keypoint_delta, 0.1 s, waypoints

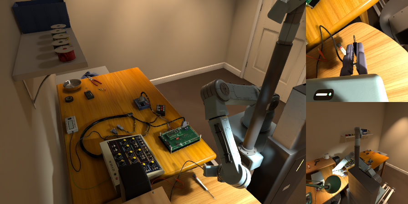R 265 812 593, -13 73 67, 99 11 8, 7. Camera 896, -1 58 81, 100 2 0

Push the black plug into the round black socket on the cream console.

R456455515508523475494525468
